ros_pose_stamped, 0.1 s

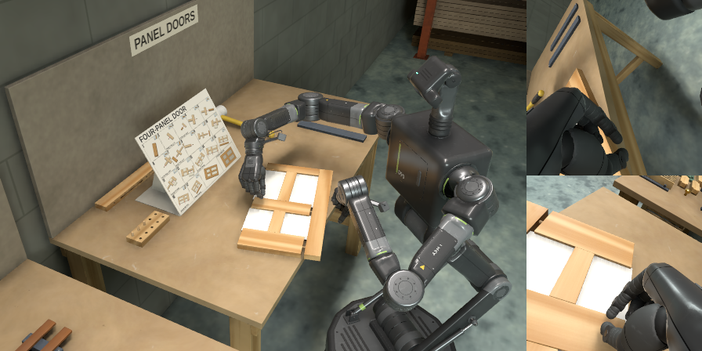R 484 -236 62, -21 17 -96, 63 78 0, 0, tips 16 37 123, 16 57 124, 6 43 73, -10 40 65, -21 39 59. L 282 -39 62, 20 -16 -97, 62 79 0, 0, tips 15 -35 123, 16 -56 124, 6 -44 74, -10 -40 66, -21 -39 59. Base. Camera 943 1084 1100, -27 -78 -57, -95 32 1
right_pose: {position: {x: 0.4841, y: -0.2361, z: 0.0616}, orientation: {x: -0.330, y: -0.934, z: -0.044, w: 0.127}}
right_gripper: {position: 0.0000}
right_thumb: {thumb_x: 0.0156, thumb_y: 0.0369, thumb_z: 0.1229}
right_index: {index_x: 0.0164, index_y: 0.0566, index_z: 0.1237}
right_middle: {middle_x: 0.0063, middle_y: 0.0435, middle_z: 0.0731}
right_ring: {ring_x: -0.0099, ring_y: 0.0403, ring_z: 0.0650}
right_little: {little_x: -0.0209, little_y: 0.0392, little_z: 0.0588}
left_pose: {position: {x: 0.2818, y: -0.0386, z: 0.0623}, orientation: {x: 0.324, y: 0.937, z: -0.045, w: 0.122}}
left_gripper: {position: 0.0001}
left_thumb: {thumb_x: 0.0154, thumb_y: -0.0349, thumb_z: 0.1232}
left_index: {index_x: 0.0162, index_y: -0.0560, index_z: 0.1240}
left_middle: {middle_x: 0.0063, middle_y: -0.0440, middle_z: 0.0736}
left_ring: {ring_x: -0.0103, ring_y: -0.0403, ring_z: 0.0656}
left_little: {little_x: -0.0211, little_y: -0.0393, little_z: 0.0593}
base: {forward: 0.0000, left: 0.0000, turn_left: 0.000}

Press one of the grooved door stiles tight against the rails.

right_pose: {position: {x: 0.5274, y: -0.1975, z: 0.0622}, orientation: {x: -0.310, y: -0.942, z: -0.042, w: 0.124}}
right_thumb: {thumb_x: 0.0156, thumb_y: 0.0409, thumb_z: 0.1219}
right_index: {index_x: 0.0164, index_y: 0.0536, index_z: 0.1227}
right_middle: {middle_x: 0.0063, middle_y: 0.0435, middle_z: 0.0721}
right_ring: {ring_x: -0.0099, ring_y: 0.0403, ring_z: 0.0640}
right_little: {little_x: -0.0209, little_y: 0.0392, little_z: 0.0578}
left_pose: {position: {x: 0.3217, y: -0.0037, z: 0.0603}, orientation: {x: 0.295, y: 0.947, z: -0.041, w: 0.122}}
left_gripper: {position: 0.0000}
left_thumb: {thumb_x: 0.0154, thumb_y: -0.0359, thumb_z: 0.1233}
left_index: {index_x: 0.0162, index_y: -0.0550, index_z: 0.1240}
left_middle: {middle_x: 0.0063, middle_y: -0.0429, middle_z: 0.0740}
left_ring: {ring_x: -0.0093, ring_y: -0.0403, ring_z: 0.0659}
left_little: {little_x: -0.0209, little_y: -0.0383, little_z: 0.0596}
base: {forward: 0.0000, left: 0.0001, turn_left: 0.000}
